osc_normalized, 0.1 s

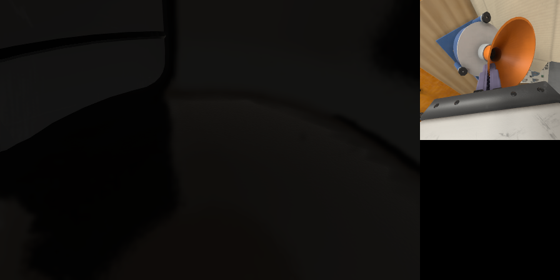R 828 393 306, 56 -18 -81, 78 -23 59, 3. Base. Camera 359 353 362, 84 -41 -36, -46 -88 -9

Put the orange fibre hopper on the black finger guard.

[0.001, 0.000, -0.037, 0.000, 0.000, 0.000, 0.94, 0.000, 0.000, 0.000]
